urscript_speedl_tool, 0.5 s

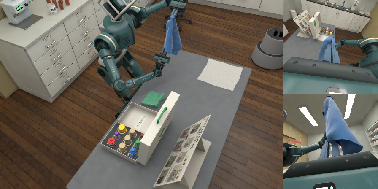R 99 1071 1441, 36 -71 61, 86 1 -50, 9. L 142 866 1471, -46 37 -81, -87 1 50, 2. Base. Camera 1343, -6 74 67, 100 8 0

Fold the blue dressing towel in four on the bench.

speedl(in_tool([0.001, 0.003, 0.001, 0.00, 0.00, 0.00]), a=5) # right
rq_move(245) # right
speedl(in_tool([0.000, 0.000, 0.000, 0.00, 0.00, 0.00]), a=5) # left
rq_move(250) # left
set_base([0.000, 0.000, 0.000])
